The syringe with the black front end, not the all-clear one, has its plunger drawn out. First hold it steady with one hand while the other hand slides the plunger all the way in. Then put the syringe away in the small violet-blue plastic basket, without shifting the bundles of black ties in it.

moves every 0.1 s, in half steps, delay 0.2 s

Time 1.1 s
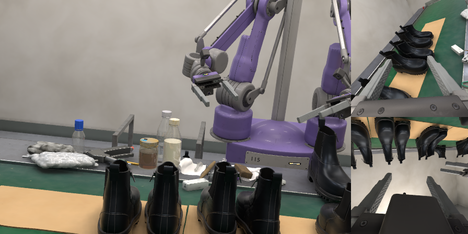C514 R540582633534528410593478528080e580512751 L595582599418528450461538584080e649512718

hold
R502502501501498506500
R505508504502494517500
R512516507503486532500
R518522513504480548500
R520526517506474559500
R517530520507468565460
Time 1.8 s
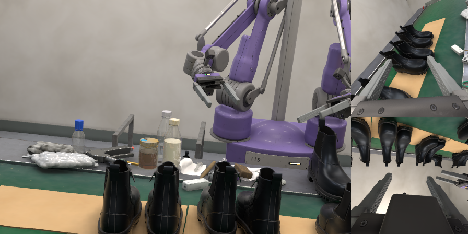C514 R542585635534538414593500537080e581513755 L595582599418528450461538584080e649512718

R515530524507466565460
R512528524506464562460
R510528527505460561500
R507528530505458561468
R504526531506456559500
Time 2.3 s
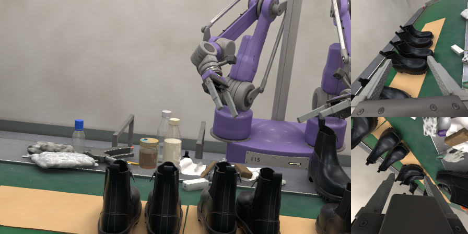C514 R546593641530563428559547565051e584515764 L595582599418528450461538584080e649512718

R503526530506454559500
R502526531505452556500
R500524533507452555500
R498526533507450555500
R498528533507448555500
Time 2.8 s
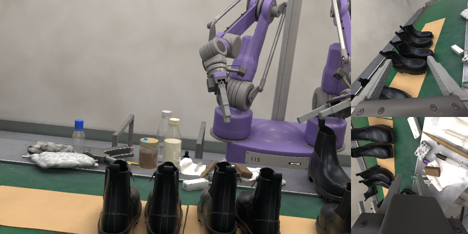C514 R547600650518580443494559580033e583517772 L595582599418528450461538584080e649512718

R499530532506446552500
R499532532507444550500
R500538533509442549500
R505544534509442549500
R508552533507442545500
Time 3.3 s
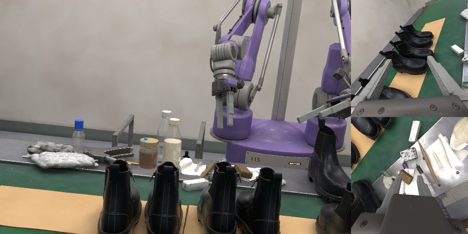C514 R546610659503588454429535561033e579519779 L595582599418528450461538584080e649512718

R511562536506444542500
R511556528505454534500
R510542520503468522500
R506526512503482512500
R504510505
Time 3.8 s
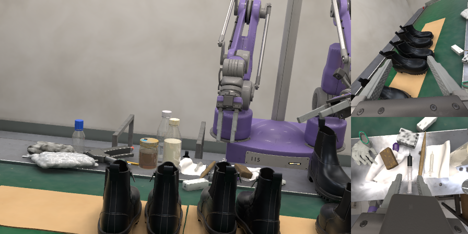C514 R549624667492590456402502521033e572520783 L595582599418528450461538584080e649512718

hold
hold
R499514492
R496530482
R493544472
R492556467
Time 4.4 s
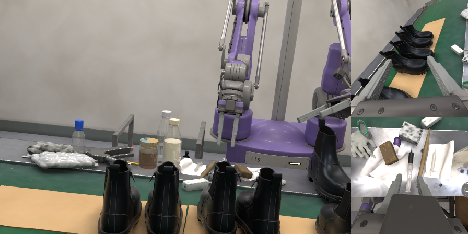C514 R549627667492590457402500518033e570516776 L595582599418528450461538584080e649512718

R493554470
R494544478
R497528488
R499516492
R500508497
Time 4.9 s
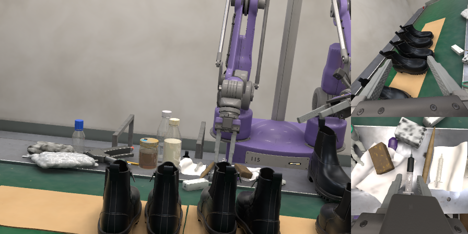C514 R547641659492590457402500518033e564510746 L595582599418528450461538584080e649512718

hold
hold
R500500500500502500466
hold
hold
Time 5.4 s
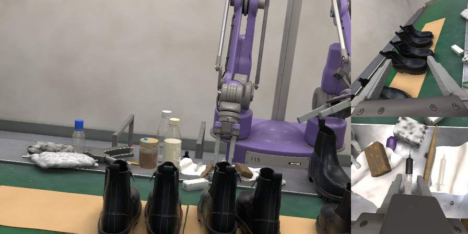C514 R547642659492590457402500519033e564510743 L595582599418528450461538584080e649512718

hold
hold
hold
hold
hold
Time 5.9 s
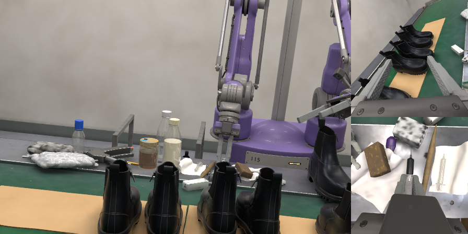C514 R547642659492590457402500519015e564510743 L595582599418528450461538584080e649512718

R500488497 L497498510500500500460
R501472496 L492496524499500502460
R500452493500504497500 L486494542498500503460
R498434486498510493500 L481490558498500503460
R497422478496518485500 L475490574496502502460
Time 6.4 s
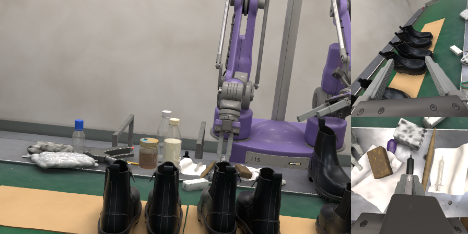C514 R547638658492590457402500520015e566510753 L594581602418527450461538584057e649511722

R497418468494528478500 L471490583496502502465
R498422456493534472500 L467490585498500503500
R497426448494538468500 L463492582496500505500
R494430441497540468500 L457498578495502504500
R495434436497540468500 L452502571495502504500
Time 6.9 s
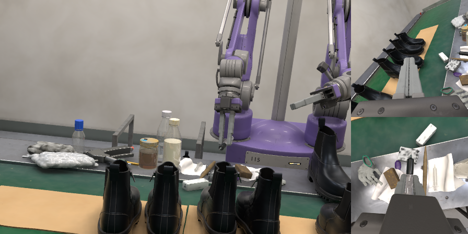C514 R547614648500589455414523546015e570513765 L585578626417522449460540583000e653510743

R496440432498540466500 L444510555496502505500
R494444431500540467500 L441516536
R493450430500536470500 L445520514498502503500
R495458436500532473500 L451520499
R497470453501524478500 L464516488
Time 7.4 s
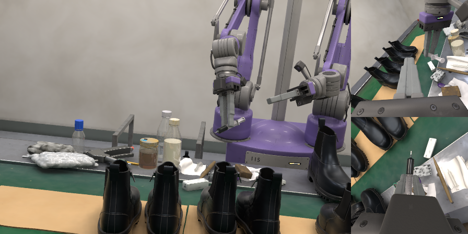C514 R545599631509588453444543571015e568511753 L571581639416518449460541582000e659511743

R497480470500516487500 L477512488
R498490486499508494500 L486506492
L492502494
hold
L498502499
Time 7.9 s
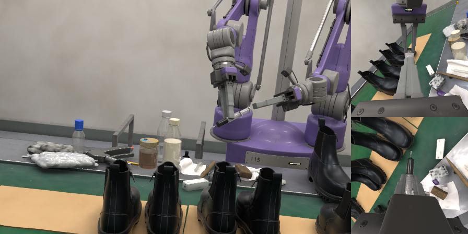C514 R544593622514587452463549579015e567510747 L564584637415517449460542582000e656510734

hold
L500500500
hold
L494502495
L487506490499498502500
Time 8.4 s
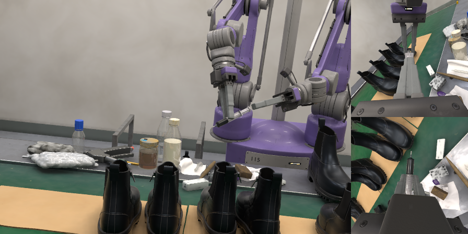C514 R545593622513587452463549579015e567510747 L563585636415517450460542582000e656510734

L481508488
L478510486
L479510484
L481508486
L481508486
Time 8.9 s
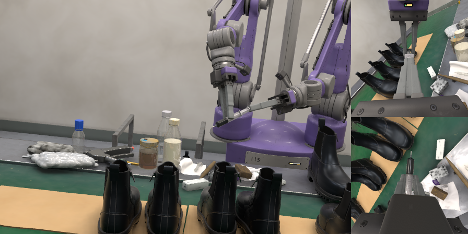C514 R544593622513587452463549579015e567510747 L558587633416516449459542581000e652511727

L481508486
L481508486
L482506487
L487504490
L492504494
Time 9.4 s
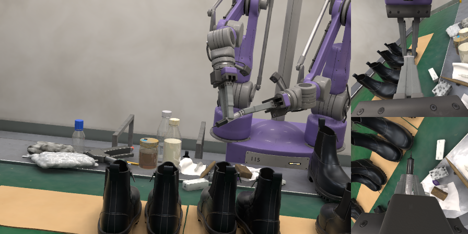C514 R544593622513587452463549579015e567510747 L554589629416517449459542581000e649511721

hold
hold
hold
R488488506500498500500 L505498504
R467474510500496503500 L513494510500500500540
R438458516501496508500 L527488520500500500540
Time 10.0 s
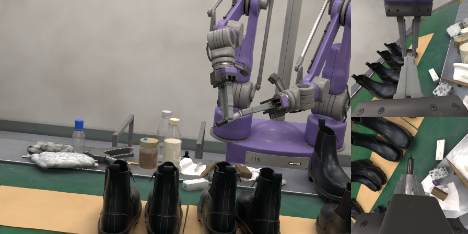C514 R544593622513587452463549579015e567510747 L553589629416516449459542581000e648512720

R414448521503494512500 L538484529500500500540
R398446529504492515500 L543482532500500500540
R390450533502492517500 L542482531500500500540
R385460537502492517500 L532488524500498500535
R383472543504490518500 L519492514
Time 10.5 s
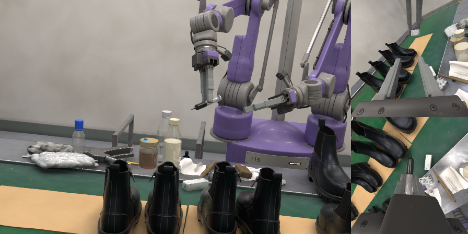C514 R522580628507588454453544577015e570510745 L562585636416517449459542581053e656510734

R381484549505490516500 L508496506500500500500
R383494553504492515500
R387506558504492515500
R391516563505490514500
R393526567506490512500
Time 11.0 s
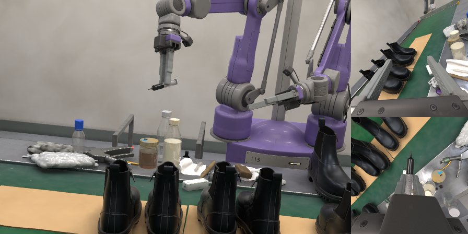C514 R490575641498590457441534573015e568511736 L566583638416517448459542581080e658510738

R396534569505492514500
R402540571503492512500
R405546574504492511500
R408550576504492508500
R413552577504494508500
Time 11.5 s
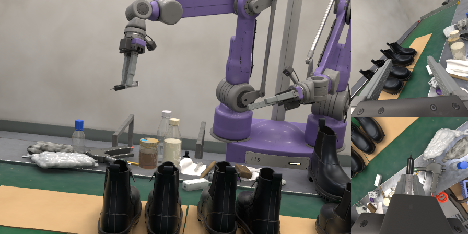C514 R461583660492591459431525568015e558512729 L566583639416517448459542581080e658510738

R417556581503494510500
R423558583503494510500
R426560582504494508500
R428562583504494508500
R431564586504494508500
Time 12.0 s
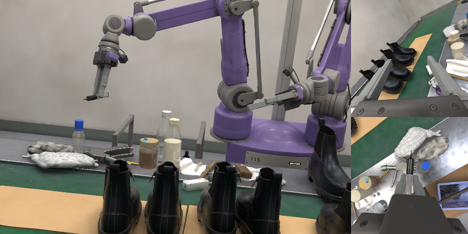C514 R438599682487591460425517563015e541515727 L566583639416517448459542581080e658510738

R434564588504494508500
R437566588502494507500
R440566590502494507500
R442568591502494507500
R445568591502494507500
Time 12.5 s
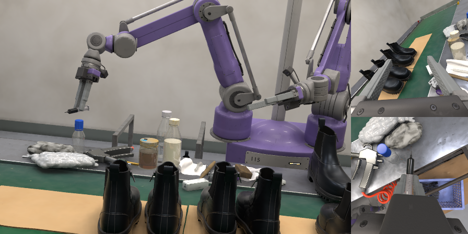C514 R419617706483591461420511559015e522522731 L566583639416517448459542581080e658510738

R449568592504494505500
R451570593504496505500
R452570594502496507500
R457570595502496507500
R462568591504496505500
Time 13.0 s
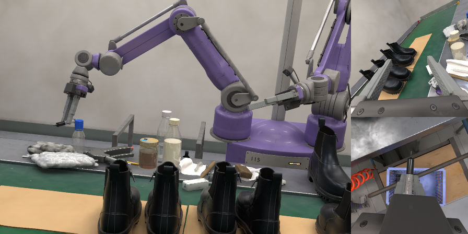C514 R404636732480590462416505554015e502535741 L566583638416517448459542581080e658510738

R465562584504496505500
R473546562502496504500
R484530538500498503500
R494514518
R498504506502500501500
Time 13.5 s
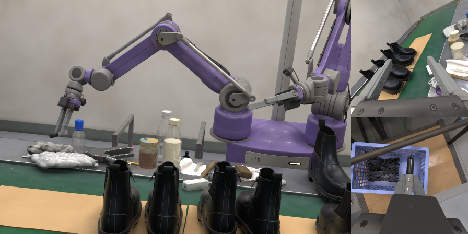C514 R395653754478590462414500551015e492549752 L566583639416517448459542581080e658510738

hold
hold
R496506489
R490514480
R488532476
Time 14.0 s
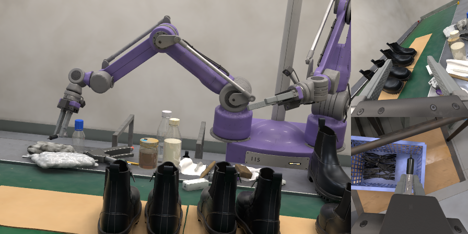C514 R394654755477590463414499551015e491549752 L566583639416517448459542581080e658510738

R490550477
R492560484
R494564491
R498566496
R500566500
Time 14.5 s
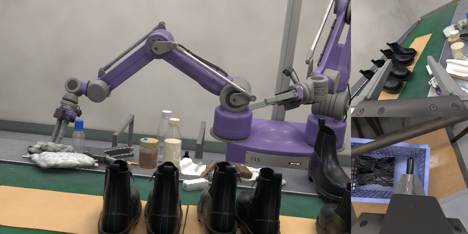C514 R391666749477590463414499551015e486559751 L566583639416517448459542581080e658510738

R500562500
R500554500
R500540500
R500528500
R500518500
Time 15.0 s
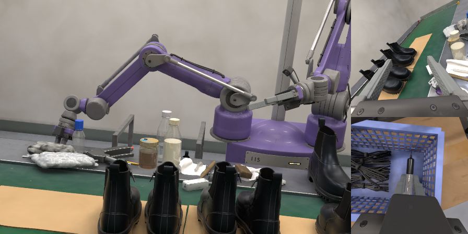C514 R391684749477590462414499551015e482570752 L566583639416517448459542581080e658510738

R500512500
hold
hold
hold
R500500500500500500515
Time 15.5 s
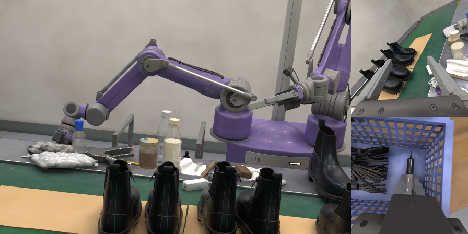C514 R391686749477590463414499551015e481572752 L566583639416517448458542581080e658510738

hold
hold
hold
hold
R500488500
R500472500
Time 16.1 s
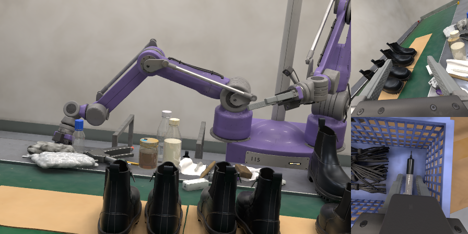C514 R391686749477590463414499551030e481572752 L566583639416517448459542581080e658510738

R500450503
R500430503
R502418504
R505410506
R507408510
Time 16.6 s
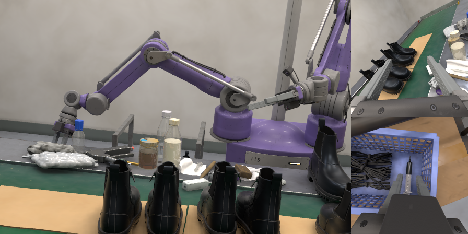C514 R391671750477590463414499551030e485560751 L566583638416517448458542581080e658510738

R508410513
R508418513
R509428514
R508446513
R504466508
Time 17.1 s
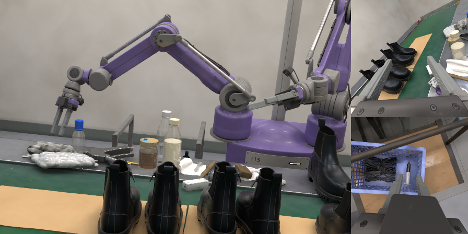C514 R394647753477590463414499551030e494546751 L566583638416517448458542581080e658510738

R502486504 L500500500
hold
hold
R500500500
hold
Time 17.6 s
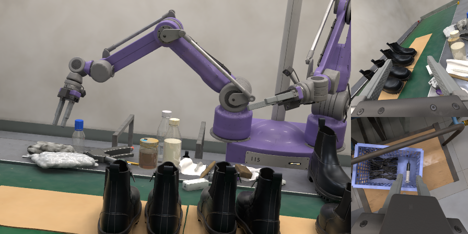C514 R394643754477590463414499551030e496543751 L566583639416517448459542581080e658510738

hold
hold
hold
hold
hold
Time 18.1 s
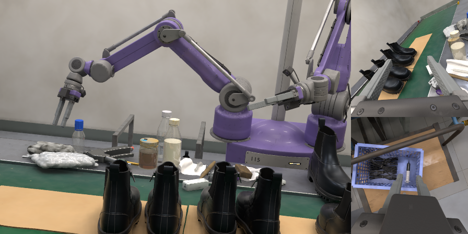C514 R394643754477590463414499551030e496543751 L566583639416517448458542581080e658510738

done
